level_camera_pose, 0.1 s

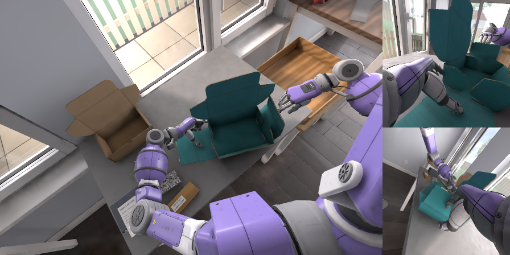R 264 683 383, -34 94 -8, -91 -35 -21, 25, tips 15 19 124, 15 75 126, 6 43 74, -10 40 66. L -49 770 354, 73 67 -11, -39 29 -87, 67, tips 26 11 123, 16 -98 126, 6 -44 74, -10 -40 66. Base. Camera 795, -13 89 44, 99 14 0
R566671346466594492409465479025t500500500i500500500m500500500r500500500 L488693338573567489461529413067t500500500i500500500m500500500r500500500 B500500500

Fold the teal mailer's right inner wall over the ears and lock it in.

R558669344467594493408466479025i499501500m500500499 L489695338574567491461531414052t481495500i501507501m500501500
